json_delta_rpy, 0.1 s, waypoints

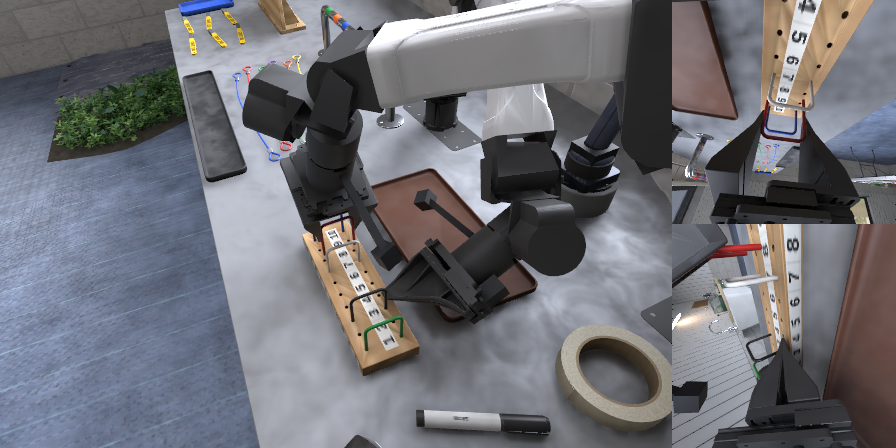R 362 49 878, 87 1 -49, -49 -9 -87, 0. L 393 -51 918, -1 -42 -91, 100 -4 1, 49. Camera 523 352 1340, -22 -68 -70, -92 39 -9

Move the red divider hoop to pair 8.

{"right": {"position": {"x": -0.3, "y": 0.0, "z": 0.0}, "rotation": {"roll": 0.2, "pitch": 0.1, "yaw": -0.1}}, "left": {"position": {"x": 0.3, "y": 0.7, "z": -6.9}, "rotation": {"roll": 0.1, "pitch": 0.1, "yaw": 0.0}, "grip": 0.52}}
